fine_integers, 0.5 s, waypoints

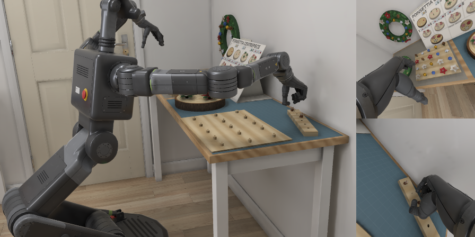R 675 -412 59, 0 0 -100, 100 0 0, 11, tips 17 28 106, 18 66 108, 6 43 74, -10 41 66, -21 39 59. L 477 394 264, 0 0 -100, -100 0 0, 96, tips 15 12 123, 21 -106 124, 4 -106 125, -13 -107 122, -28 -104 102. Base. Camera -470 -1451 501, 48 82 -30, 85 -52 -5
67536,-41239,5903,22183,22245,-30,1116,1738,2840,10629,1774,6590,10805,578,4322,7364,-967,4071,6560,-2131,3944,5921,47720,39428,26423,22211,-22184,-8,9600,1506,1203,12307,2108,-10567,12423,399,-10620,12530,-1252,-10690,12154,-2812,-10437,10222,0,0,0

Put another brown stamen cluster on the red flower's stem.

68527,-46084,4890,22545,21813,-74,1141,1685,2824,10636,1770,6561,10802,575,4318,7296,-970,4085,6538,-2117,3936,5886,47733,39406,26450,22214,-22190,15,9600,1506,1203,12307,2108,-10567,12423,399,-10620,12530,-1252,-10690,12154,-2812,-10437,10222,-14,6,-2
